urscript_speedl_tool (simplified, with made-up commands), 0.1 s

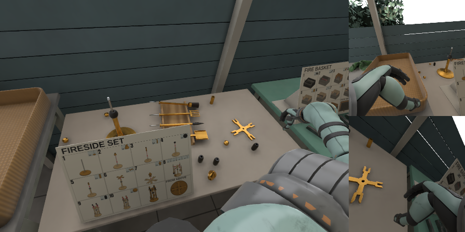R 540 565 501, 0 100 1, 22 -1 98, 42, tips 12 12 104, 17 66 105, 4 67 105. L -548 380 27, 57 76 31, 48 0 -87, 46, tips 13 -10 105, 18 -68 105, 3 -69 105. Base. Head -39 44. Camera 702, 4 73 68, 100 -5 0

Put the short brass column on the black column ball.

right: speedl(in_tool([0.000, 0.000, 0.000, 0.00, 0.00, 0.00]), a=5)
right: rq_move(121)
right: set_thumb([0.000, 0.000, 0.000])
right: set_index([0.000, 0.000, 0.000])
right: set_middle([0.000, 0.000, 0.000])
left: speedl(in_tool([0.000, 0.000, 0.000, 0.00, 0.00, 0.00]), a=5)
left: rq_move(107)
left: set_thumb([0.000, 0.000, 0.000])
left: set_index([0.000, 0.000, 0.000])
left: set_middle([0.000, 0.000, 0.000])
set_base([-0.099, -0.175, 0.63])
set_head([0.00, 0.00])
